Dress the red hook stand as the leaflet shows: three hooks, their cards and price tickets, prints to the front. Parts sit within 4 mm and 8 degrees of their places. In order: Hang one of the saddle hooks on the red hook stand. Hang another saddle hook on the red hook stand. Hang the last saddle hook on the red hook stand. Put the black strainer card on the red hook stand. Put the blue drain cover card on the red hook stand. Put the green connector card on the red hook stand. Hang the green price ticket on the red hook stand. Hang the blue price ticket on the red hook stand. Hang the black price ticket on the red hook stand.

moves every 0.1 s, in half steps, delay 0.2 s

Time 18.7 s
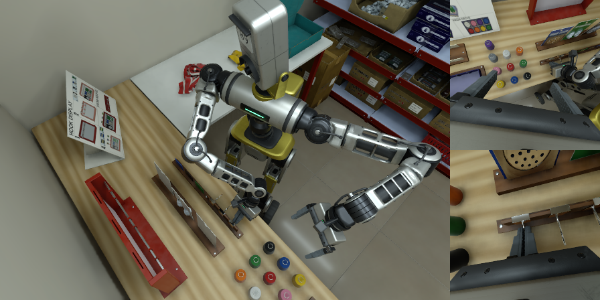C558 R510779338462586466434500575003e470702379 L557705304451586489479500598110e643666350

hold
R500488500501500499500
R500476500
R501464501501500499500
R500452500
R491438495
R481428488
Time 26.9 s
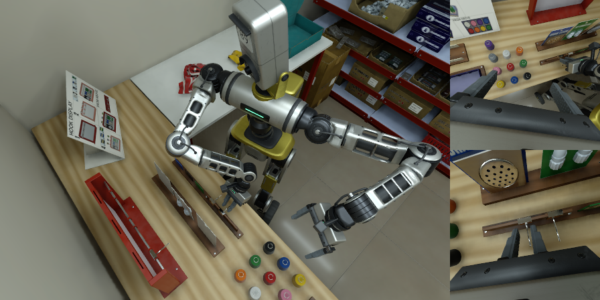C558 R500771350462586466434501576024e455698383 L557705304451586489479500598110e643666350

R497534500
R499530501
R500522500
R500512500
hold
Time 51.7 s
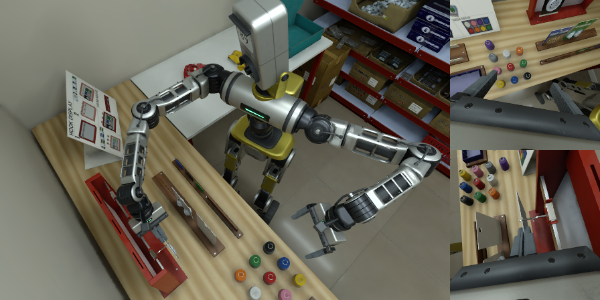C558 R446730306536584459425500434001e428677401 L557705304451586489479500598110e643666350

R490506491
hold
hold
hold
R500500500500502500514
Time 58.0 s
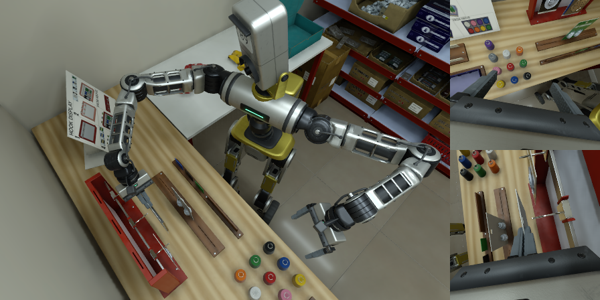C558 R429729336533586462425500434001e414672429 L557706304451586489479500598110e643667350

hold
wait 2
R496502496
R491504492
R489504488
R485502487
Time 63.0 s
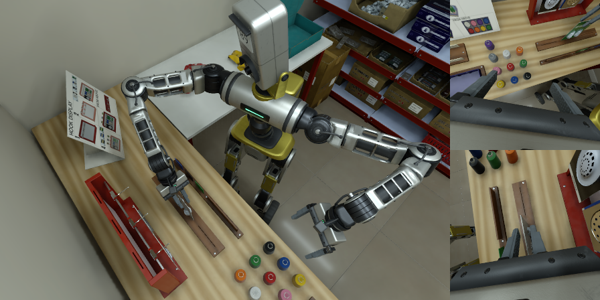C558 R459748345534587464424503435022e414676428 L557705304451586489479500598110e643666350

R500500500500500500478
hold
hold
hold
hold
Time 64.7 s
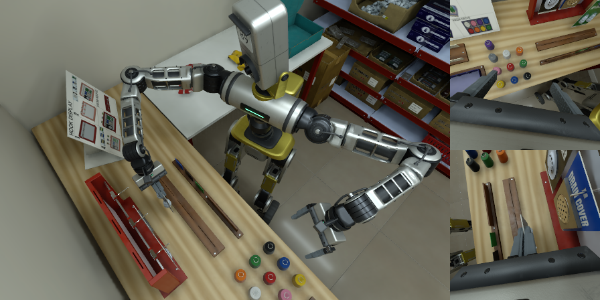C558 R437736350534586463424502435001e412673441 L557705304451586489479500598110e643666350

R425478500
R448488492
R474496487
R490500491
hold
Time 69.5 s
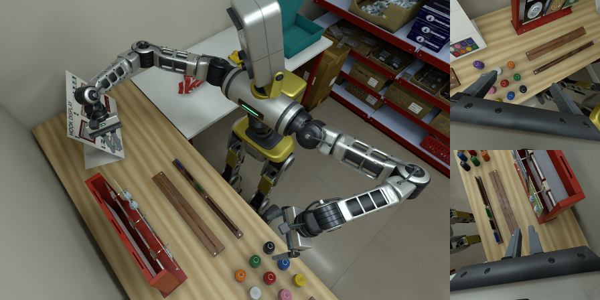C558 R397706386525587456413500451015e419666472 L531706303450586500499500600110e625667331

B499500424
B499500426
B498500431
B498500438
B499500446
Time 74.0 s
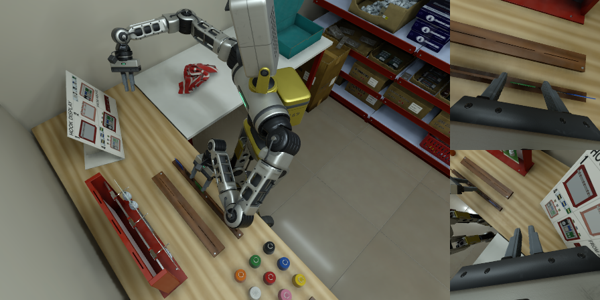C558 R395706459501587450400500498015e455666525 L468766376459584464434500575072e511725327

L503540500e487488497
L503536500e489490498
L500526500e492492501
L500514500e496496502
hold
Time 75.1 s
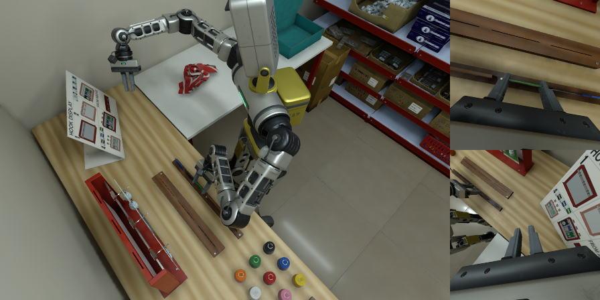C558 R395706459501587450400500498015e455666524 L468776376459584464434500575059e508721326

L500500500500500500495
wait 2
L500488500
L499476499e486482495
L493462496e473464492
L481452491e468452488
L459440483500500500500e462430483
L439432470e458404479
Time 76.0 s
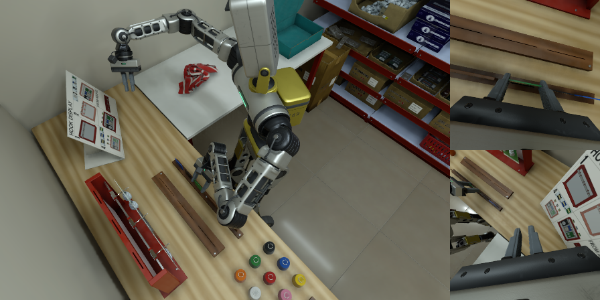C558 R395706459501587450400500498015e455666524 L467770376459584465435500576059e505718325

L430428465e469402478
L428428463e487426481
L427426465e496442483
L427426465
L427426465
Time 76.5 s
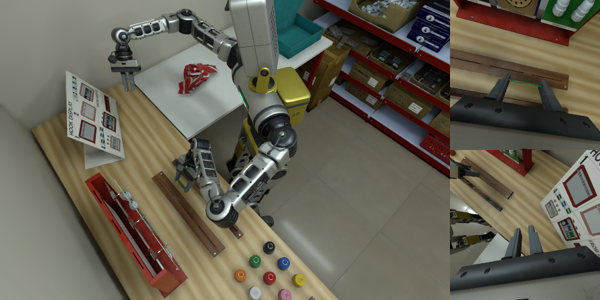C558 R395706459501587450400500498015e455666525 L450751367459584464434500575059e496696320

L428426463
L427428462
L425430464
L424430465
L424432462
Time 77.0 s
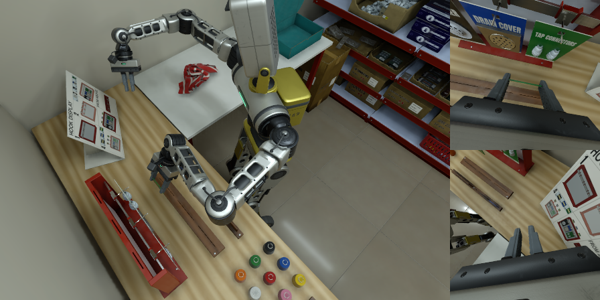C558 R395706459501587450400500498015e455666524 L430731358459584464434500575059e495684319

L422434461
L420436461
L420438461
L418440460
L420444461
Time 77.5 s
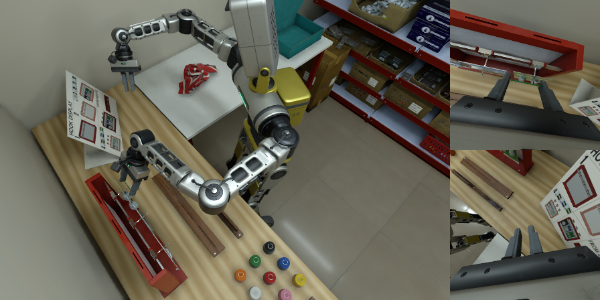C558 R395706459501587450400500498015e455666524 L409713347460584465434500575059e490676324

L421448462
L436464470
L455484479
L477504487
L491518495
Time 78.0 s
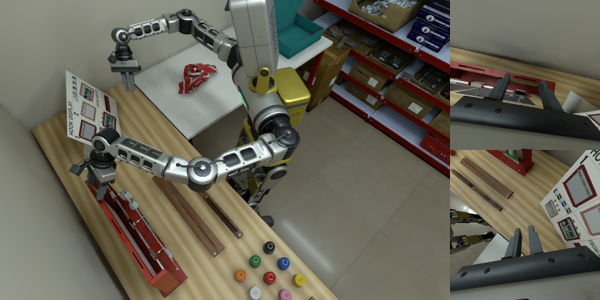C558 R395706459501587450400500498015e455666525 L388701338459584465434500576059e480668340

L499516499
L500506500
hold
hold
hold
hold
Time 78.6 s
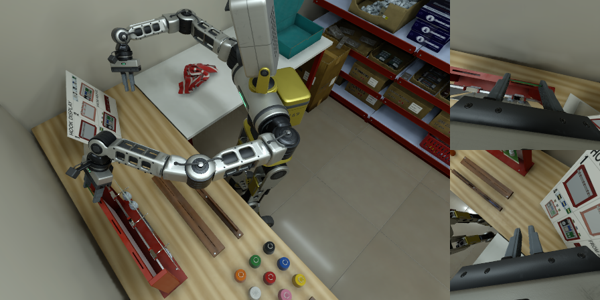C558 R395706459501587450400500498015e455666524 L387703337459584464434500576059e479669341

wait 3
L500502500
hold
L499504501
L500506503
L500508503
L500510500
L500510500
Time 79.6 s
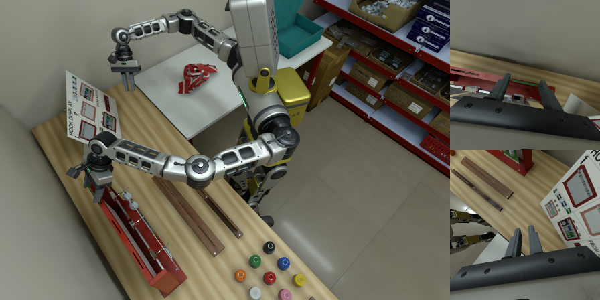C558 R395706459501587450400500498015e455666524 L387704338459584464434500576059e479670341

L500508500
hold
hold
hold
L500504500
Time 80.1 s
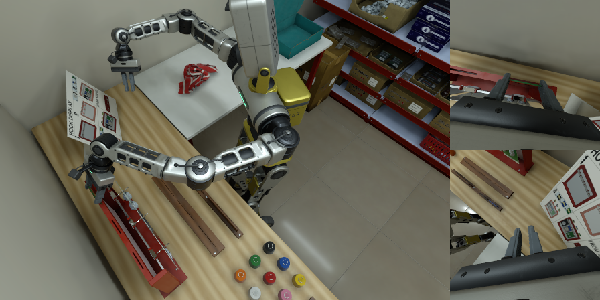C558 R395706459501587450400500498015e455666524 L387706338459584464434500576059e479671340

L500510500
L500514500
L500512500500500500513
L500508500
hold
hold
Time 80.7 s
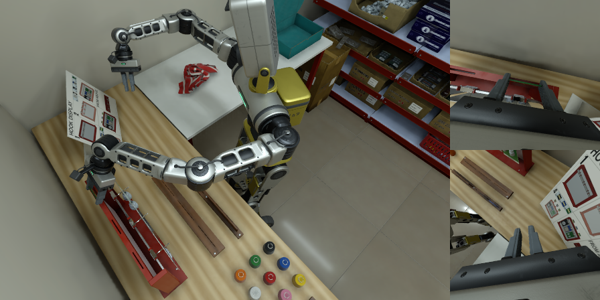C558 R395706459501587450400500498015e455666524 L387708338459584464434500576059e479672340

hold
hold
L500498500
L501486501
L501470501
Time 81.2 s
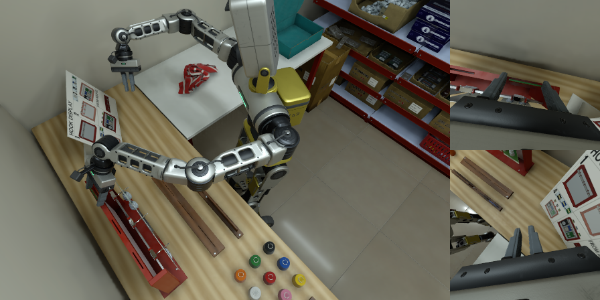C558 R395706459501587450400500498015e455666524 L387709338459584464434500576072e479672340

L503452503
L507446507
L515470519501500499500
L523502528
L535534545
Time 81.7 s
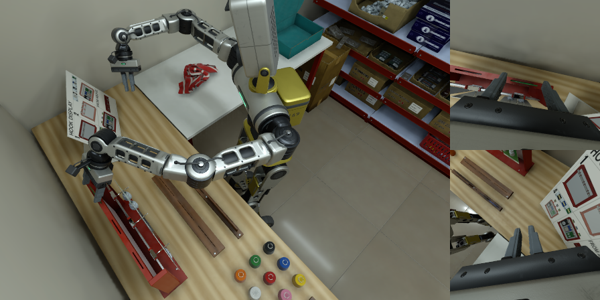C558 R395706459501587450400500498015e455666524 L389699339459584464434500576072e480667340

L545554558
L551564566501500499500
L552566568
L552568568503500497500e506524490
L554568569e499526499
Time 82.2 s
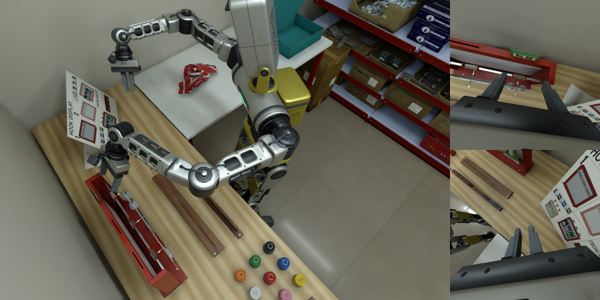C558 R395706459501587450400500498015e455666524 L400710353459584465435500576072e483674334

L554566569e496528504
L553566570501500499497e495530509
L554570569e492536515
L553564570501500499500e491536519
L554564569503500497500
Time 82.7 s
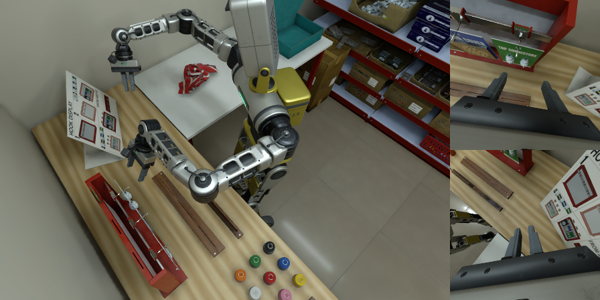C558 R395706459501587450400500498015e455667524 L413727370460585466435500576069e482680334

L554566569
L551568569
L551566569501500499500
L552566568
L552566568501500499500
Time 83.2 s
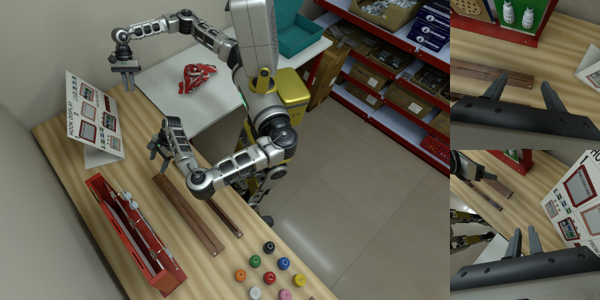C558 R395706459501587450400500498015e455667524 L428745389461586467435500576069e479690342

L548564561
L539558550501500499500
L523546528
L509530511
L501516501
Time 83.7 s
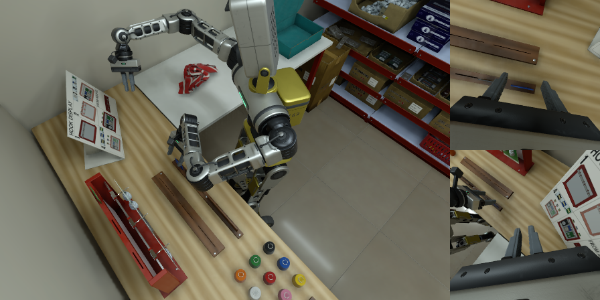C558 R395706459501587450400500498015e455666524 L441762406462587468434500575069e478702354

hold
hold
hold
hold
L499510499
L500522497
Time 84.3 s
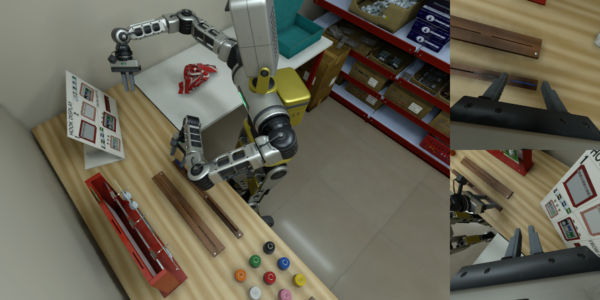C558 R395706459501587450400500498015e455666524 L442767407462587468434500575069e478705356

L500532497
L499536499
L500532500
L501524501
L501514501
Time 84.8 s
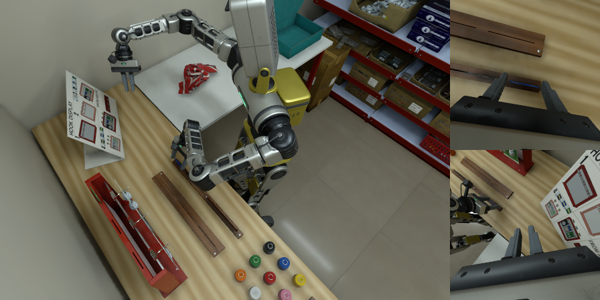C558 R395706459501587450400500498015e455667524 L442774406463587468434500575069e480708356

hold
hold
L500500500500500500486
hold
hold
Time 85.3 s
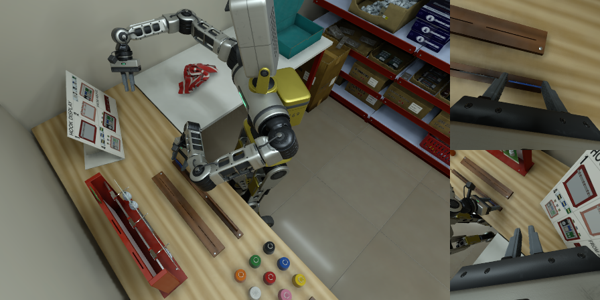C558 R395706459501587450400500498015e455667524 L442776407462587468434500575069e480709357

hold
hold
L500500500500500500495
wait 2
L500488500
L499476499
L497464492
L495456482
L488444460
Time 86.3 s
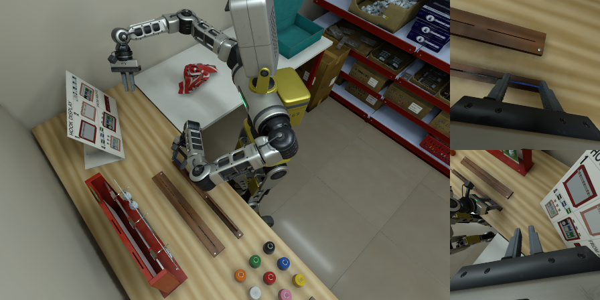C558 R395706459501587450400500498015e455667524 L442774406462587468434499575059e480708356

L479436439
L474432427
L474432424
L474432424e519446436
L475432422
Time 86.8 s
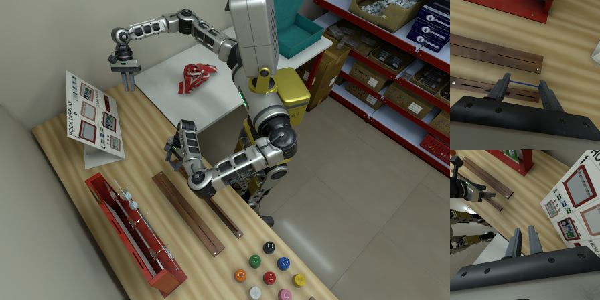C558 R395706459501587450400500498015e455667524 L437758394462587468434499576059e480699344

L474432421
L472436420
L472436420
L472438420
L472438420
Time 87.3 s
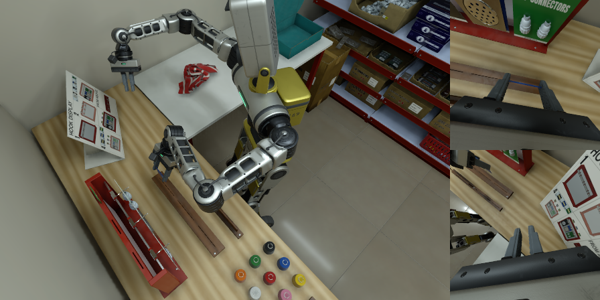C558 R395706459501587450400500498015e455666525 L430740373462587468435499576059e487686328

L471438418
L472440417
L473442415
L472444414
L471444415499500501500
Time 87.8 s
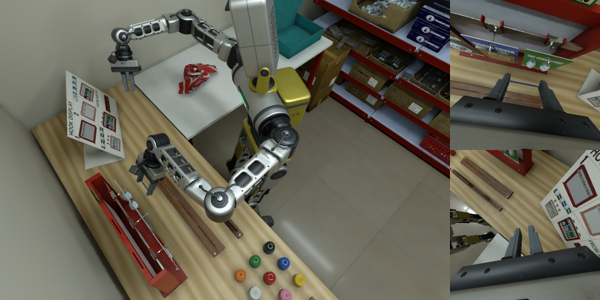C558 R395706459501587450400500498015e455666525 L422723350463587468434500575059e495678318

L471446415
L470446413
L472448414
L474452421
L478468438
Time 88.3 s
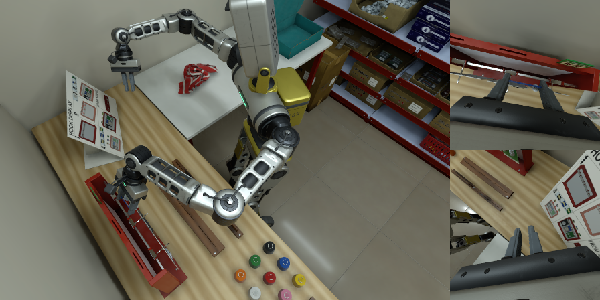C558 R395706459501587450400500498015e455666525 L414708327462587468434500575059e500672315

L483486456
L491506476
L497516492
L501514499
hold
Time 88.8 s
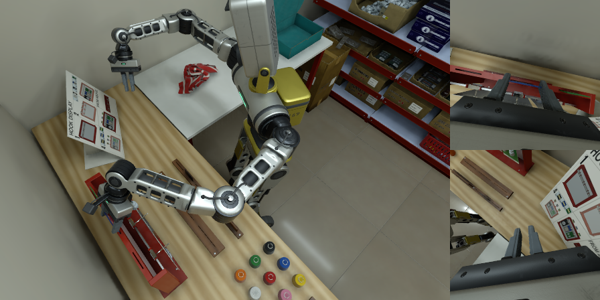C558 R395706459501587450400500498015e455666525 L409701312462587468434500576059e499669316

hold
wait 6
L499502499
L497504500
L499506499
L499506499
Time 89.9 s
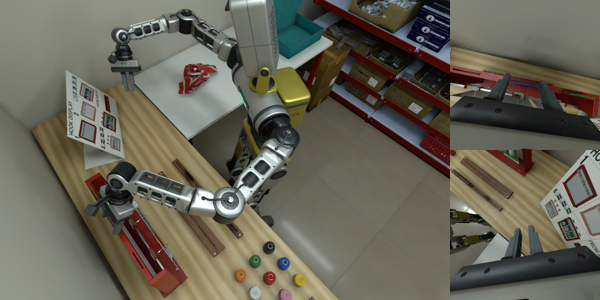C558 R395706459501587450400500498015e455666524 L409703312462587467434500575059e499670315

L499508499
L500510500
L500510500
L500510500
hold
